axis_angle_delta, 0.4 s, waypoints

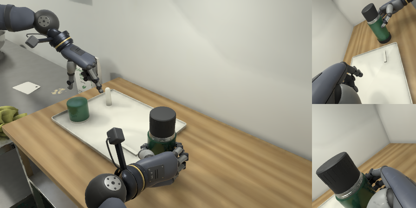R 510 19 104, 55 74 -39, 81 -58 5, 65, tips 22 9 125, 23 88 125, 5 88 125, -12 83 121, -28 84 109. L 452 347 156, 0 -1 -100, -65 76 -1, 64, tips 15 7 125, 15 -100 125, 6 -44 74, -10 -40 66, -21 -39 60. Base. Camera 207 -353 533, 52 68 -52, 80 -60 2

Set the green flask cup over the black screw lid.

right position: 0.0 0.0 -0.6; rotation: -0.07 1.00 -0.05 1.0; gripper: 5.0; thumb: -0.1 5.2 -1.7; index: -0.2 -3.1 -0.4; middle: 0.0 -1.8 -0.3; ring: 0.0 -0.7 -0.1; little: 0.0 0.0 0.0
left position: -1.2 6.6 -3.1; rotation: 0.53 0.66 -0.53 0.3; gripper: 6.4; thumb: 0.1 0.0 0.0; index: 0.0 0.0 0.0; middle: 0.0 0.0 0.0; ring: 0.0 0.0 0.0; little: 0.0 0.0 0.0
base: 0.0 0.0 0.0
